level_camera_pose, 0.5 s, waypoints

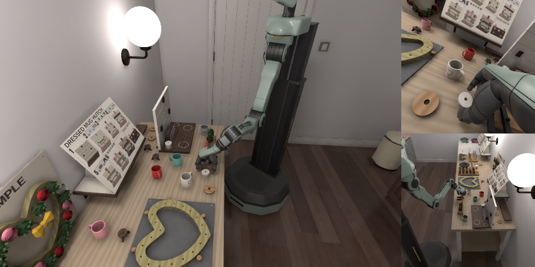R 24 849 842, -5 98 -20, -97 0 26, 36, tips 19 18 149, 20 94 150, 8 52 90, -13 48 80. Base. Camera 896, 0 58 81, 100 1 0
R506712460495598480403500526036t500500500i500500500m500500500r500500500 B500500500

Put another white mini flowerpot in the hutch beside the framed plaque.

R506714460495598480403500526023t500509500i500491500m500500499
